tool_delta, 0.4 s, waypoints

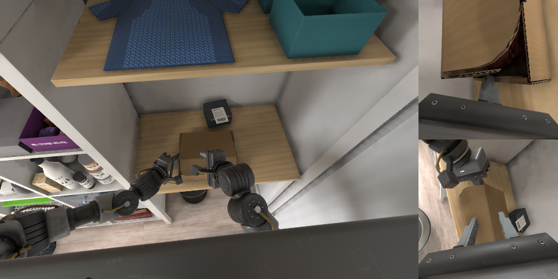R -16 636 305, -41 71 57, -6 -65 76, 46. L -126 740 378, 41 49 77, -22 87 -43, 0. Base. Head -6 57. Camera 824, 0 85 53, 100 0 0

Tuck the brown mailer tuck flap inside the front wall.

R497499504500500501500 L499506502498500500500 B500500500 E499500
